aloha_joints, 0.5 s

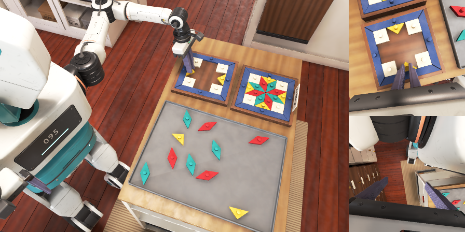R joints 123 51 -70 135 -41 104 -85, 213 -181 226, 0 0 -100, 0 100 0, 128. L joints 95 126 -90 110 -89 80 -8, 230 617 39, 25 4 -97, 15 -99 0, 14. Torso joints 314. Base. Camera 599 -67 936, -28 42 -86, 83 56 1
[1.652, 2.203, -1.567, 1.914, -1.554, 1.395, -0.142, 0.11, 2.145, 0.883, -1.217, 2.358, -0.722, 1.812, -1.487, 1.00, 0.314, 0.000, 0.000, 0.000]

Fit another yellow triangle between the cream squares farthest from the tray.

[1.647, 2.201, -1.538, 1.913, -1.543, 1.417, -0.140, 0.22, 2.145, 0.884, -1.217, 2.358, -0.722, 1.812, -1.487, 1.00, 0.314, 0.000, 0.000, 0.000]
